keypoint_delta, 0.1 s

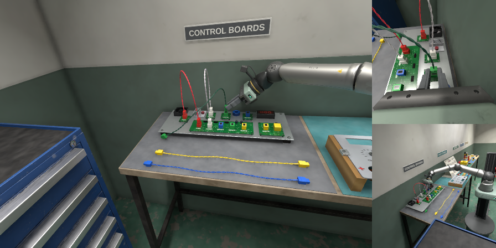R 154 364 766, -74 64 19, 25 0 97, 17. Base. Camera 438, -5 49 87, 100 10 0

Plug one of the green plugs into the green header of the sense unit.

R500507500504499516496499484 B500500500
